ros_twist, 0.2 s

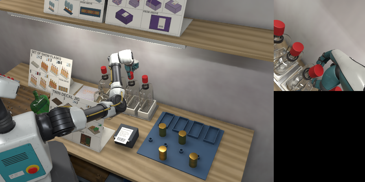R 501 -652 309, -1 0 -100, 85 -52 -1, 43, tips 15 18 124, 24 76 125, 6 75 125, -10 41 65, -22 39 59. Base. Camera -814 -246 1328, 72 -24 -65, -38 -92 -8

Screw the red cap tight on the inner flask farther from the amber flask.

twist: {linear: {x: 0.001, y: -0.003, z: 0.001}, angular: {x: -0.04, y: -0.02, z: 1.44}}
gripper: {position: 0.043}
thumb: {thumb_x: 0.000, thumb_y: 0.000, thumb_z: 0.000}
index: {index_x: 0.000, index_y: 0.000, index_z: 0.000}
middle: {middle_x: 0.000, middle_y: 0.000, middle_z: 0.000}
ring: {ring_x: 0.000, ring_y: 0.001, ring_z: 0.005}
little: {little_x: 0.000, little_y: 0.000, little_z: 0.000}
cmd_vel: {linear: {x: 0.000, y: 0.000}, angular: {z: 0.00}}
